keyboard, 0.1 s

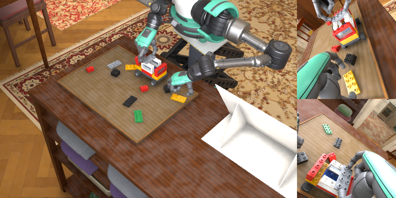R -10 1044 1316, 6 100 -5, -67 0 -74, 35, tips 16 12 112, 16 81 113, 7 45 63, -10 43 56, -22 42 51. L 123 1106 1163, -1 100 0, 90 1 -44, 40, tips 15 -9 116, 15 -85 117, 6 -43 74, -10 -41 66, -22 -39 59. Base. Camera 1969, -1 70 71, 100 1 0

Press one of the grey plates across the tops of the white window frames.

R> r2 x15
